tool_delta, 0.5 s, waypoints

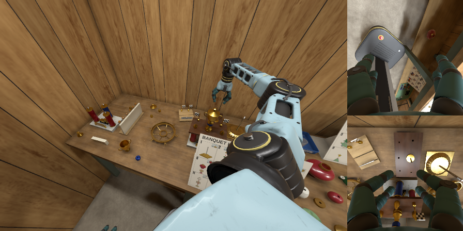R 296 458 603, -1 100 0, 95 1 -31, 42, tips 18 -29 131, 19 29 131, -19 29 131, -19 -29 131. L -258 664 -57, 20 92 33, 4 -35 94, 112, tips 19 66 131, 19 -66 131, -19 -66 131, -19 66 131. Base. Head -42 45. Camera 1458, 0 71 71, 100 0 0

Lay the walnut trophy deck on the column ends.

R500496500500500500501t500500500i500500500m500500500r500500500 L503500501500500500500 B487492492
